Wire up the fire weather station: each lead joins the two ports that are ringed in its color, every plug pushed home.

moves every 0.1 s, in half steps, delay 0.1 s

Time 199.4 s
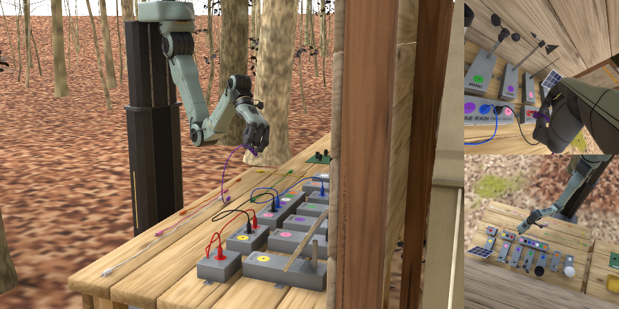C513 R518593663481596479557493418001t522541629i525567631m508554576r487552568e472593753

R557548540478450516500
R552556536476450516500
R548564535472450514500
R541568532470452515500
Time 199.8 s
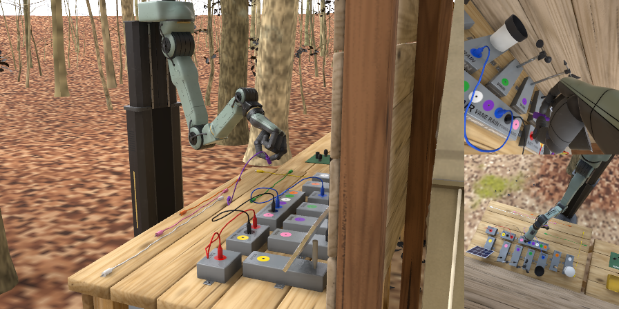C513 R532603670482588455585491448001t522541629i525567631m508554576r487552568e469598765

R535574527468456515500
R528578524466456513500
R521582521462456514500
R515580516462462514500
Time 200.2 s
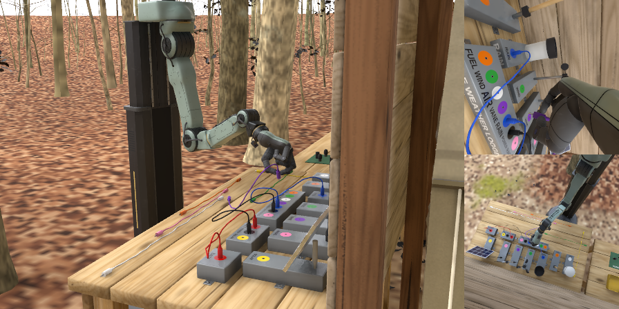C513 R541618675492572431598495482001t522541629i525567631m508554576r487552568e461603777

R508572511469470509500
R501558506481480505500
R498532500490490504500
Rt501508496i501492495r500500499
